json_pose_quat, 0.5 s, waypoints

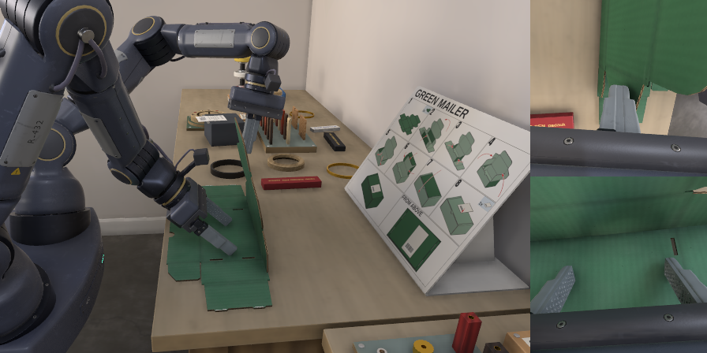R 432 -27 18, 73 0 -69, -1 -100 0, 100. L 486 115 143, -20 -16 -97, -98 0 20, 0. Base. Camera 372 -760 445, 16 91 -39, 99 -16 4
{"right": {"position": [0.432, -0.027, 0.018], "rotation": [0.001, 0.918, -0.003, 0.396], "gripper": 0.100}, "left": {"position": [0.486, 0.115, 0.143], "rotation": [0.128, 0.706, -0.696, -0.016], "gripper": 0.000}, "base": [0.000, 0.000, 0.000]}

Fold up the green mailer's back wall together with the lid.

{"right": {"position": [0.431, -0.029, 0.007], "rotation": [0.002, 0.924, -0.004, 0.382]}, "left": {"position": [0.445, 0.089, 0.093], "rotation": [0.075, 0.698, -0.708, -0.072]}}
